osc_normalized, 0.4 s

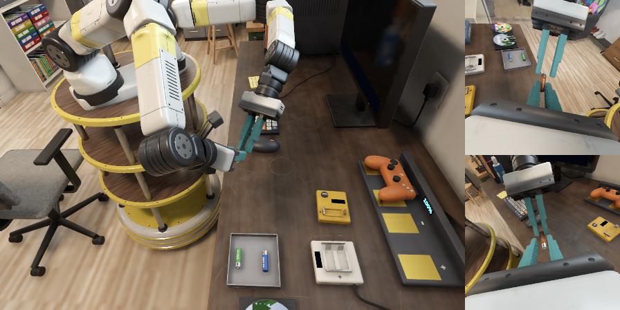R 656 -2 161, -20 74 -64, 97 26 0, 24. L 645 39 150, 20 -74 -64, -97 -26 0, 12. Camera 1066 -326 648, -58 44 -68, 66 75 -7

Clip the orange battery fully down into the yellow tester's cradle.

[-0.014, 0.046, -0.044, 0.000, 0.000, 0.000, 0.56, 0.000, 0.000, 0.000, 0.000, 0.000, 0.000, 1.00]
